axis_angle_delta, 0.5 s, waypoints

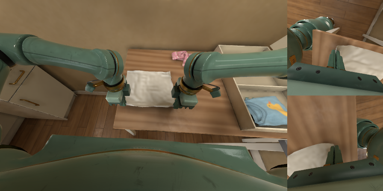R 326 -133 56, -16 5 -99, -99 0 16, 2. L 327 104 54, -14 -6 -99, 99 0 -14, 2. Base. Head 3 64. Camera 168 3 459, 44 3 -90, 6 -100 0

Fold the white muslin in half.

right position: 3.8 0.1 3.7; rotation: 0.09 1.00 -0.01 3.9; gripper: 0.5
left position: 3.8 0.1 3.7; rotation: -0.07 1.00 -0.07 3.7; gripper: 0.5
base: 0.0 0.0 0.0
